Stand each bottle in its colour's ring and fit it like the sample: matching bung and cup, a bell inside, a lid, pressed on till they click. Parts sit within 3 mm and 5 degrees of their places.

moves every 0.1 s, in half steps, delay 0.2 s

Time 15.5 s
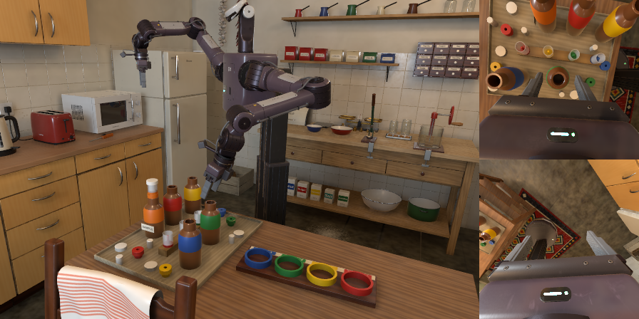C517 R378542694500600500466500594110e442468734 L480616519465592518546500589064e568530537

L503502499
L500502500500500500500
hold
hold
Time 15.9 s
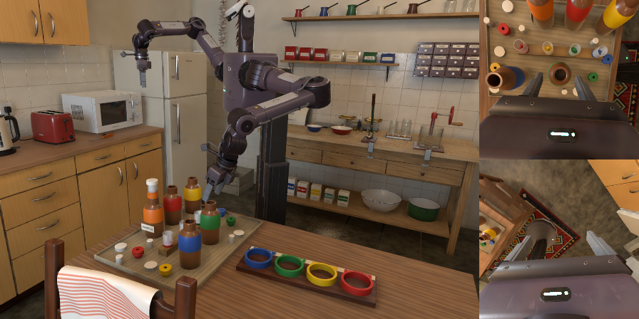C517 R378542694500600500466500594110e442468734 L481618518466592519548500588064e567529537

hold
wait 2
L502500504
L504500505
hold
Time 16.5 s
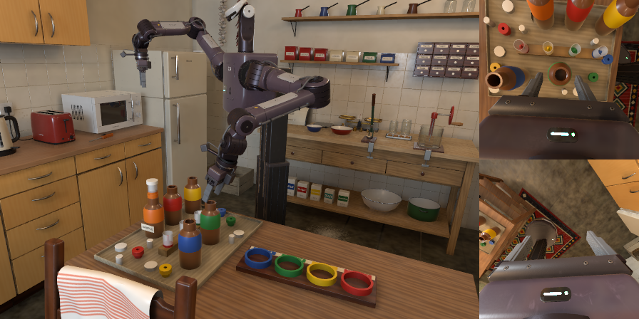C517 R378542694500600500466500594110e442468734 L481618518466592519548500588064e568529537

hold
hold
L498506506
L495514511
L494522513
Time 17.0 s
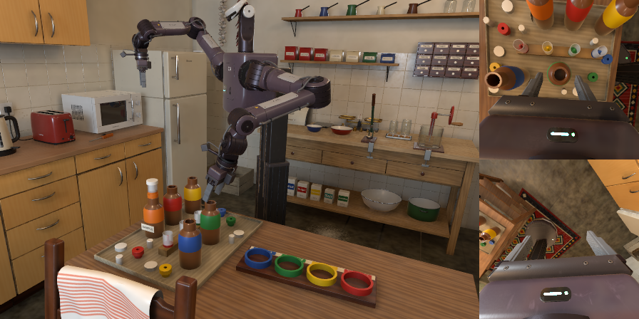C517 R378542694500600500466500594110e442468734 L481618518466592519548500588064e568529537

L496530512e485484487
L499534509e480478484
L499534504e480480486
L501526503e484488489
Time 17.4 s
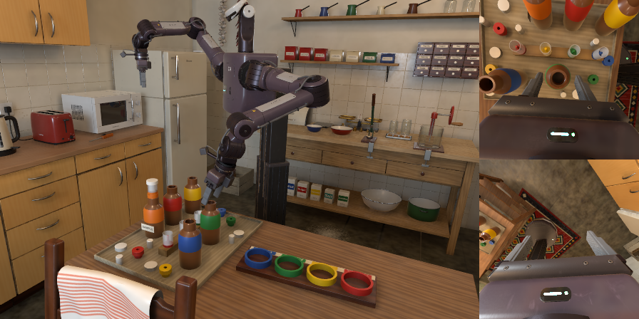C517 R378542694500600500466500594110e442468734 L480622520466592519548500588064e566528535

L501518503500500500468e487496491
L502512501e490496493
L502508501
hold
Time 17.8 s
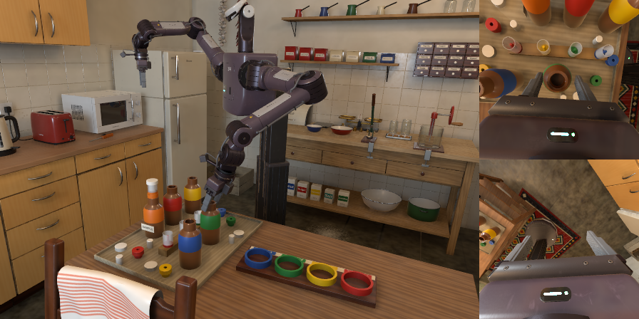C517 R378542694500600500466500594110e442468734 L480628521466592519548500588064e562525533

hold
hold
hold
L504502505
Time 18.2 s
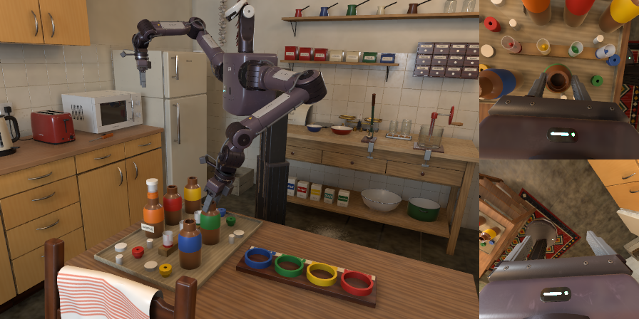C517 R378542694500600500466500594110e442468734 L480629520466592519548500588039e562524532

hold
hold
L504492505500500500490
L505480503
L504460491
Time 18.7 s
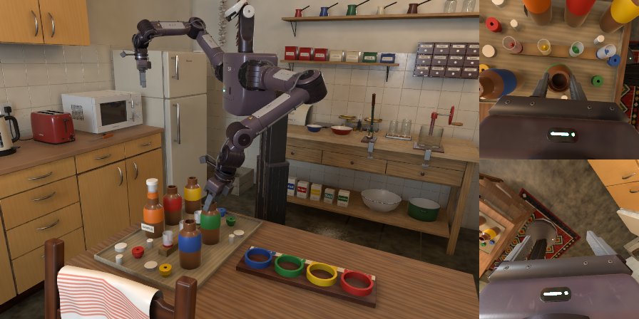C517 R378542694500600500466500594110e442468734 L480629521466592519548500588039e562524533

L513448482500494500500
L524452466500474500500
L530468453499456502500e542510531
L533480452500446500500e539516532
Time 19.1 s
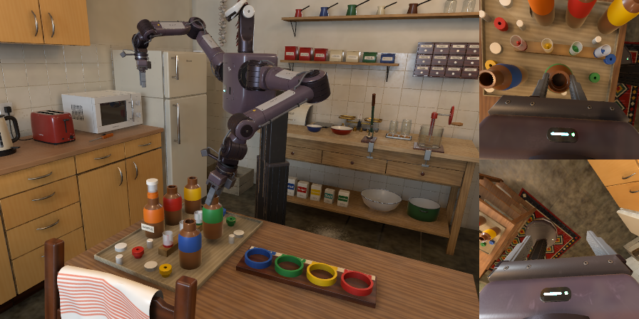C517 R378542694500600500466500594110e442468734 L483619516465592516540499592039e568524537

L531486458500442500500e531512526
L531490463498440499500e529510528
L534490468498440499500e528512529
L538490473500442500500e525508527
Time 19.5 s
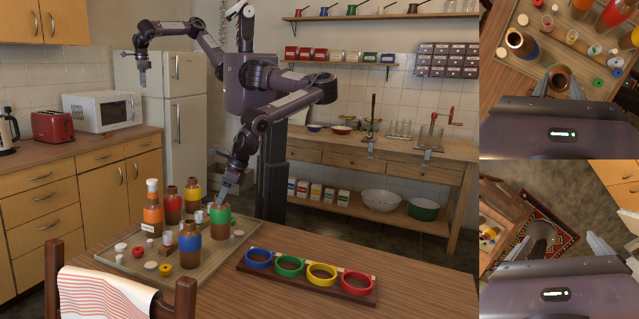C517 R378542694500600500466500594110e442468734 L490617505462593499496500600039e576527544

L542492478500442500500e522512528
L547494481500442500500
L549496485500442500500
L551498489501442498500e519506525
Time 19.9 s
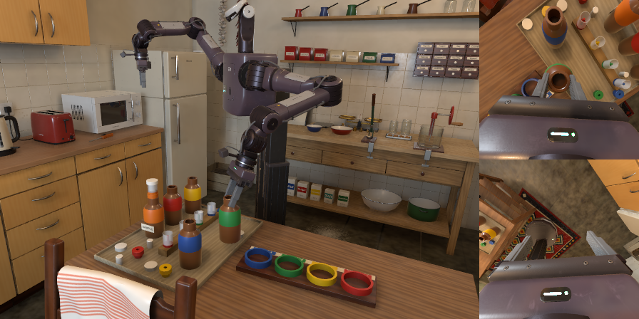C517 R378542694500600500466500594110e442468734 L499615500467593482452500588039e582529551

L550496491500442500500e516512526
L552498492500442500500e514508522
L555498494502440501500e509506518
L555496494502440501500e507506515
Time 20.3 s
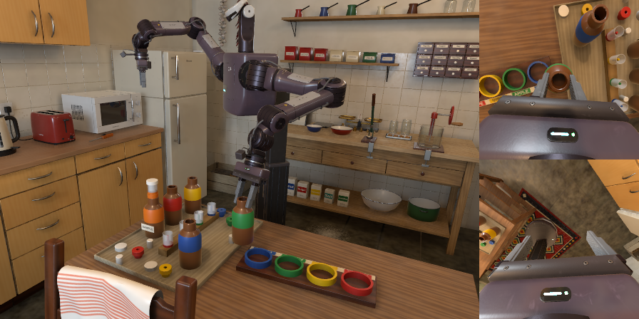C517 R378542694500600500466500594110e442468734 L509615497477593471422500563039e585531556

L555498494500442500500e503506509
L555498494500442500500e499506504
L555496494500442500500e497506501
L554496496500444500500
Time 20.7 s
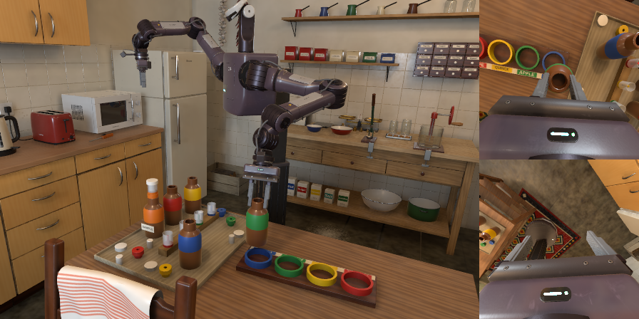C517 R378542694500600500466500594110e442468734 L522615495492593465402500521039e588532559

L554498496502446501500e498478489
L553498498502458501500
L548498497501472498500
L536496498498484499500
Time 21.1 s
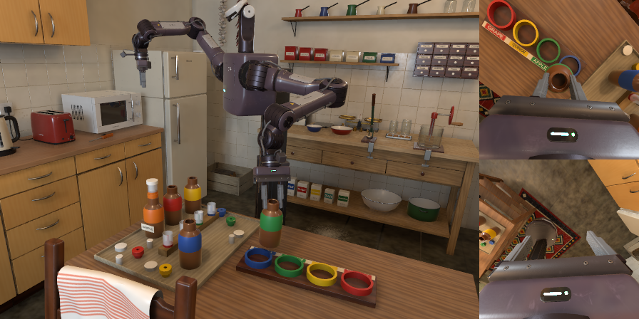C517 R378542694500600500466500594110e442468734 L534615494507594466402500479039e588531559

L523496502500494500500
L512498504500498500500
hold
hold
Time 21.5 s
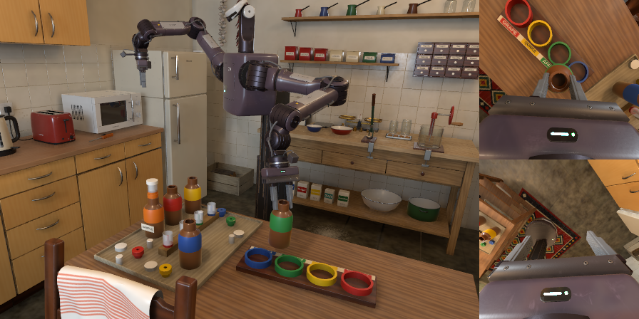C517 R378542694500600500466500594110e442468734 L541615493511594467405500469039e589530561

hold
L501496503
hold
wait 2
L502498497
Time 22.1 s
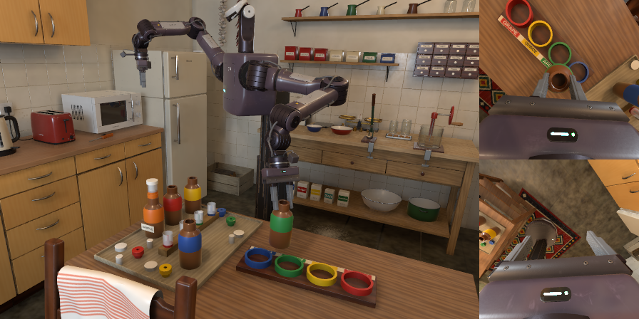C517 R378542694500600500466500594110e442468734 L541615493511594467405500469039e589530561

L505500489
L509504477
L512506465e489506485
L514506459
L512506458
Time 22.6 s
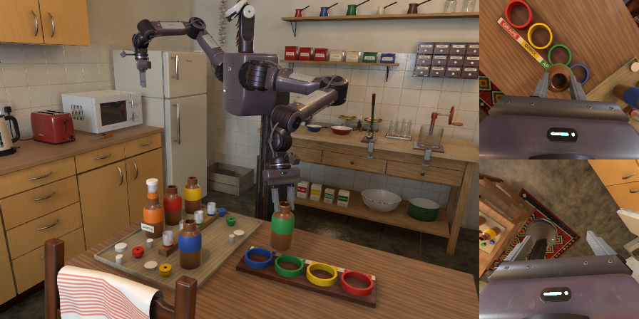C517 R378542694500600500466500594110e442468734 L542616489511594467405500469039e588529559

L514508459
L513506460
L509502472
L507500483e491504489
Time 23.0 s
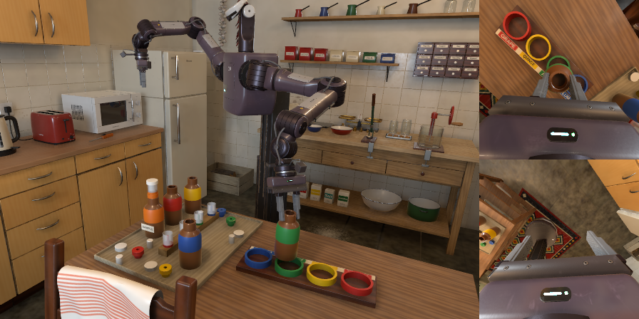C517 R378542694500600500466500594110e442468734 L545619478511594467405500469039e584530553

L505502493e493506493
L502504497e495502494
L501504498e495500494
L503506499e497504498
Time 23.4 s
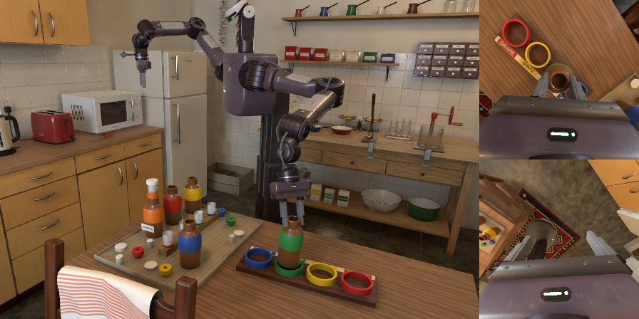C517 R378542694500600500466500594110e442468734 L546620474511594467405500469039e583531552

L502508504498500499500e498502499
L500510507496500499500
L498512510496500499500
L499512512496500499500
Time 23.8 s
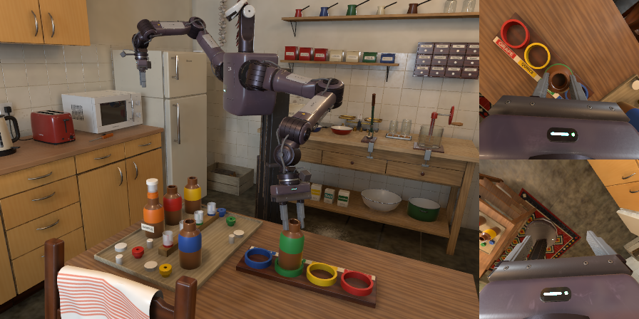C517 R378542694500600500466500594110e442468734 L546622473511594466405500469039e582531551

L500510507496500499500
L501508506
hold
hold
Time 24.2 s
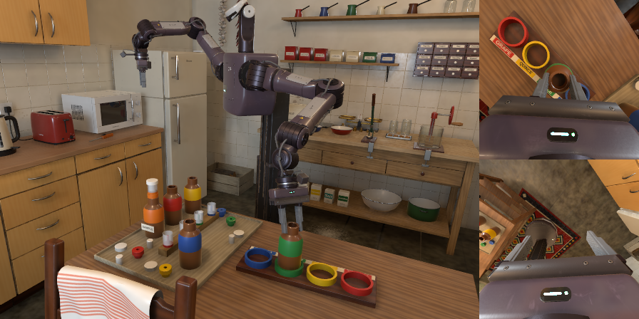C517 R378542694500600500466500594110e442468734 L546625475512592463405500469039e583531552

hold
L503504502500500500518
hold
hold
hold
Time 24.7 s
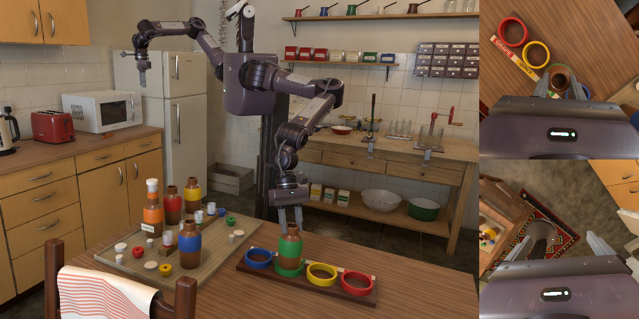C517 R378542694500600500466500594110e442468734 L546626475512592463405500469039e583531552

L502502501
hold
L501494503
L501486503
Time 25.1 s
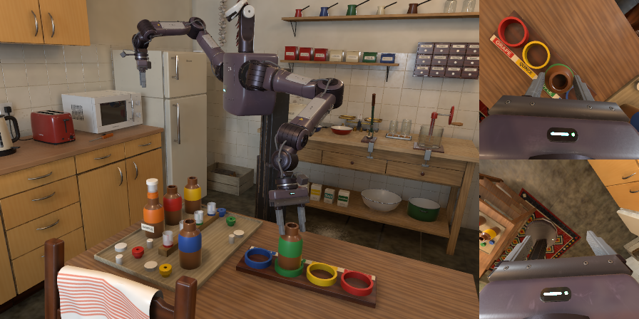C517 R378542694500600500466500594110e442468734 L546626475512592463405500469057e583531552

L499472504
L495456504e505496506
L481454504500502500500e500500500
L461466507500506500500
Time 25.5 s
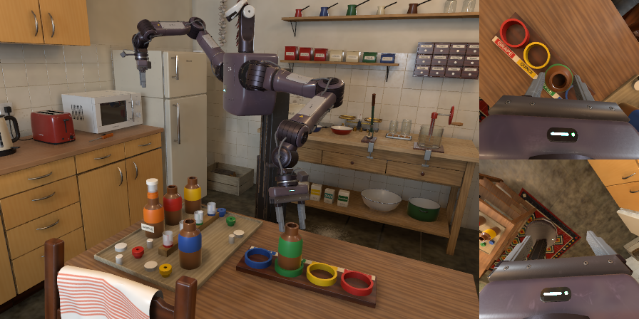C517 R378542694500600500466500594110e442468734 L545621475512592463405500469057e584530553

L440482509502514501507
L426496512504524501500
L419504512504530501500e475500470
L419506512503532499500e475500470
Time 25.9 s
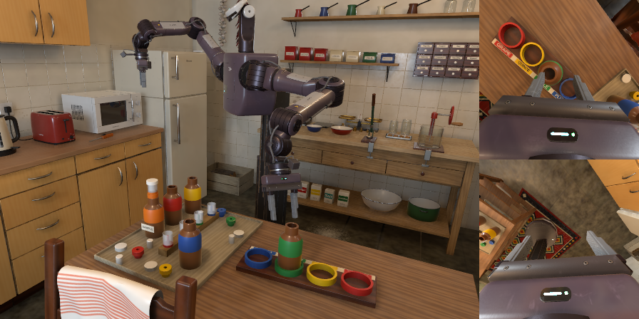C517 R378542694500600500466500594110e442468734 L537615476510592463403500474057e582530551

L420504513502532501500e472496471
L422504514504534501500e470496469
L422504514504534501500
L420504513503532499500
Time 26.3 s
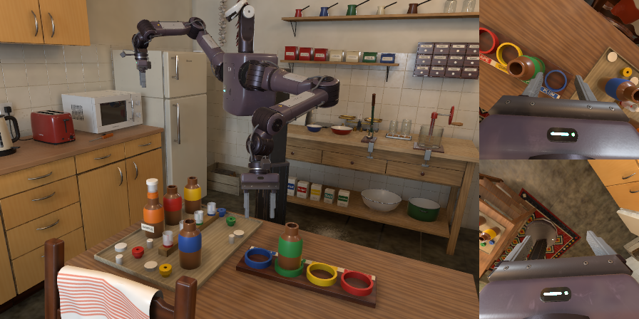C517 R378542694500600500466500594110e442468734 L517616478500593464400500502064e574529542

L419504515503532499500
L421504516504534501500
L422504514504534501500
L422504514503532499500
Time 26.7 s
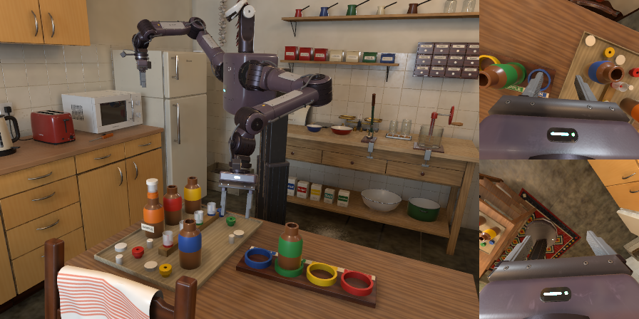C517 R378542694500600500466500594110e442468734 L498617481492594468404500527064e565526535

L424504515503532499500
L425502514503530499500
L433502512501524498500
L444502510500514500500
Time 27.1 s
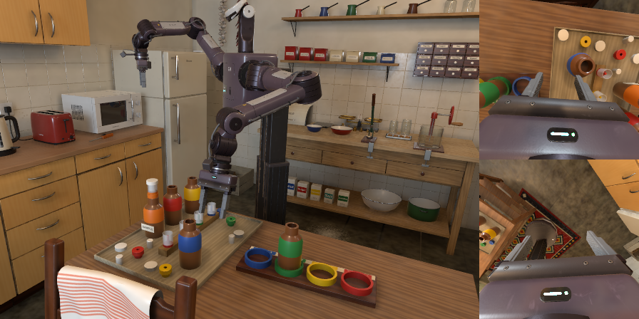C517 R378542694500600500466500594110e442468734 L483618483485595473412500548064e556524530

L461502507500506500500
L478500504500502500500
L489500505
hold
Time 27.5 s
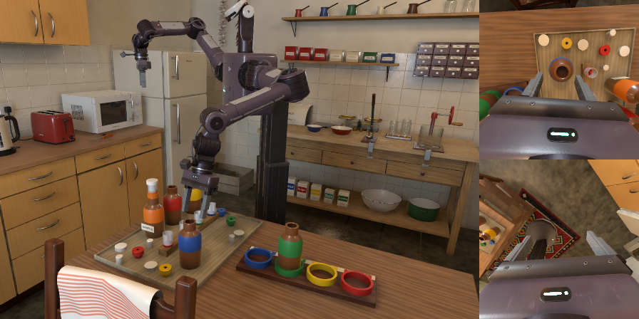C517 R378542694500600500466500594110e442468734 L469618485483596476419500559064e545523525

L501500503
hold
hold
L498504499
L496512495
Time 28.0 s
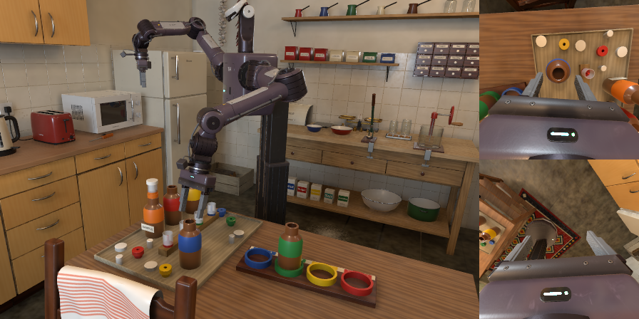C517 R378542694500600500466500594110e442468734 L468618485483596476419500559064e544523525

L497522493
L497528493
L499532497
L501532503
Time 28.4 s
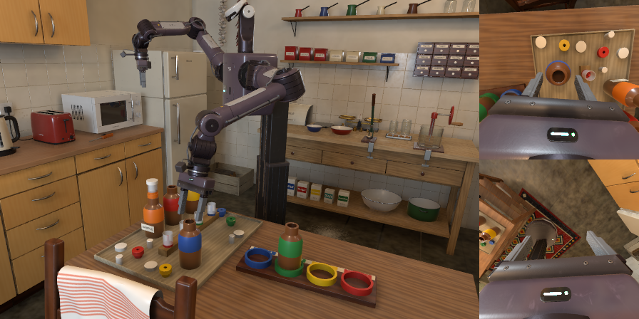C517 R378542694500600500466500594110e442468734 L467622483483596476419500559064e541523524

L501526503
L501516503500500500468
L501510503
L502506501
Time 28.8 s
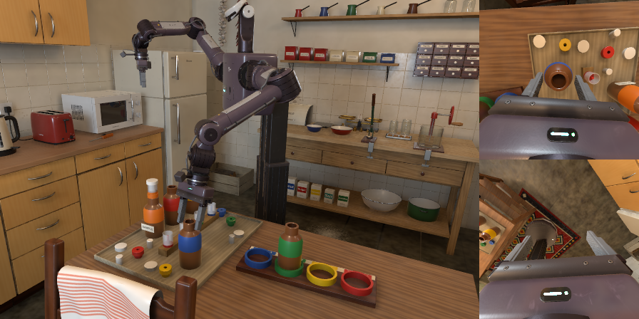C517 R378542694500600500466500594110e442468734 L467628483483596476419500559064e538523524

hold
L502502504
hold
hold
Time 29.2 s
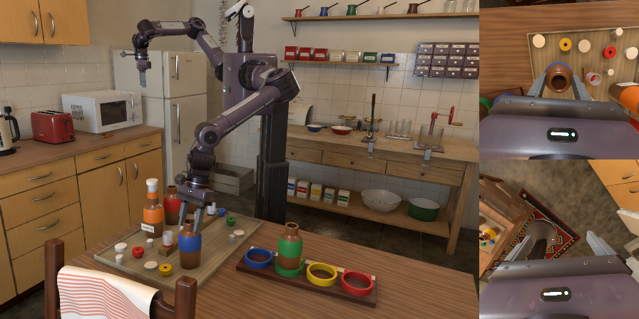C517 R378542694500600500466500594110e442468734 L467629483483596477419500559040e538523523

hold
hold
L501492503500500500490
L502482504
L508462503
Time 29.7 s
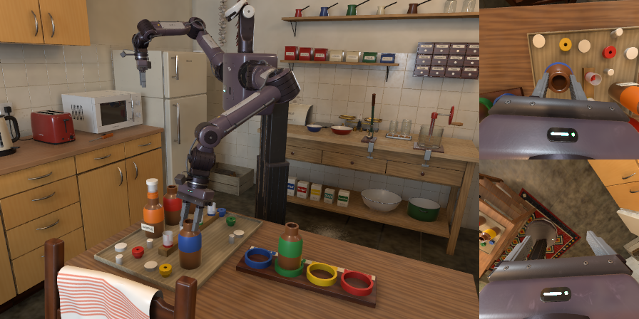C517 R378542694500600500466500594110e442468734 L467629483484596477419500559040e538523523

L521450508
L545454516499494502500
L566468524502484501500
L584480527503478499500
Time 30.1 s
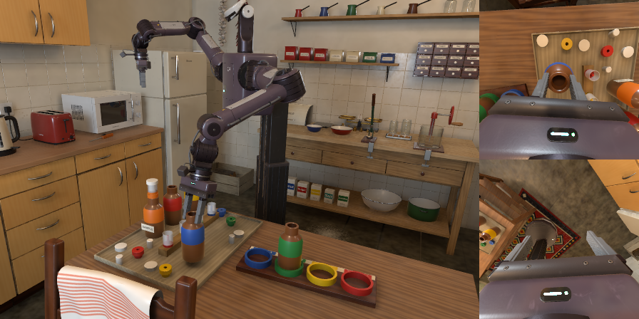C517 R378542694500600500466500594110e442468734 L470621484484596476419500558040e543523525

L593486528501474498500e577512536
L596488530501470498500e575518543
L593488531503470499500
L593488531503472499500
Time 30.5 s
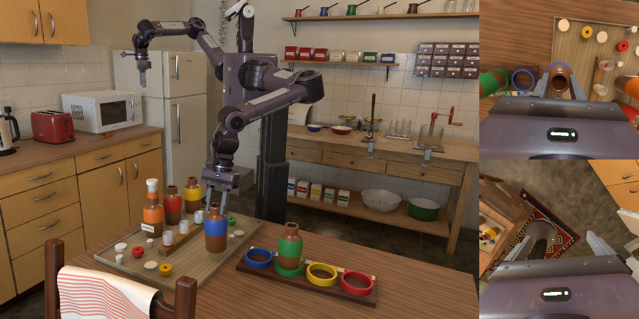C517 R378542694500600500466500594110e442468734 L492617490489596475408500540039e564526534

L593490531503472499500
L585492528501474498500e557506552
L575494525501478498500e543508547
L560498519502486501500
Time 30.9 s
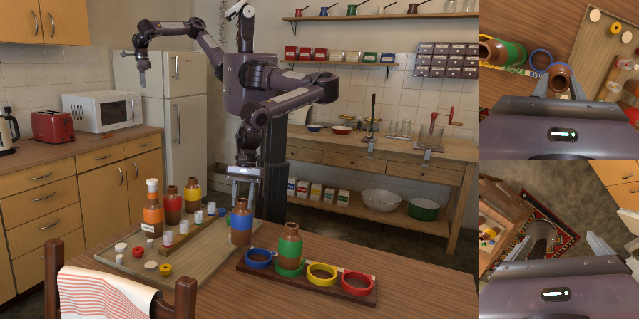C517 R378542694500600500466500594110e442468734 L512615496495597475402500519039e579527546

L546498515500492500500
L531498512
L519498508
L508498506
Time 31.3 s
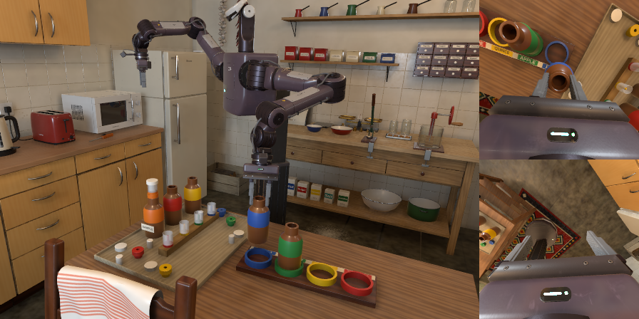C517 R378542694500600500466500594110e442468734 L523615499497597475401500511039e585526554

hold
hold
hold
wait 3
L499498494
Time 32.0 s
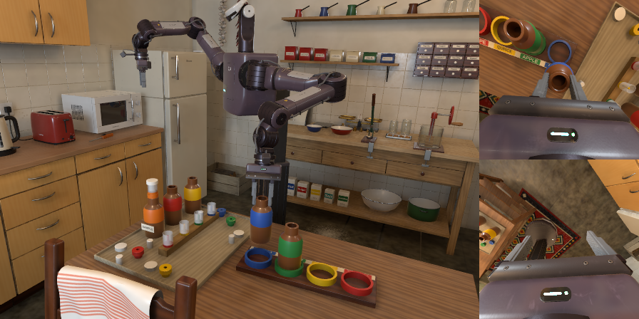C517 R378542694500600500466500594110e442468734 L524615500497597475401500512039e585526555

L500500483
L497506469e487504481
L495510458e479506474
L494510452e475506470
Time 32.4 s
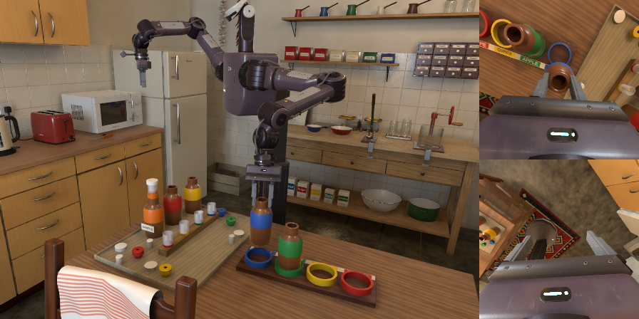C517 R378542694500600500466500594110e442468734 L524616496497597475401500512039e584526552

L496508453
L495504465
L499502480
L501504491
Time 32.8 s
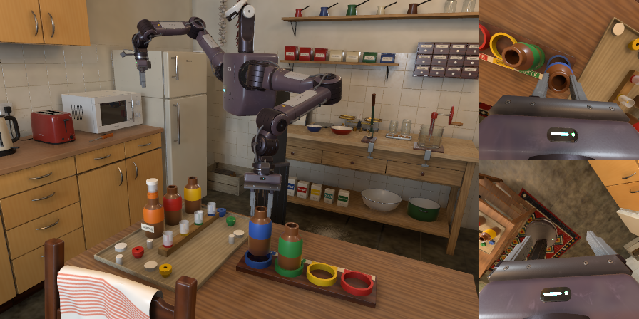C517 R378542694500600500466500594110e442468734 L522619486497597475401500512039e579527547

L502506497
L499504497
L501504498
L501506503497500501500
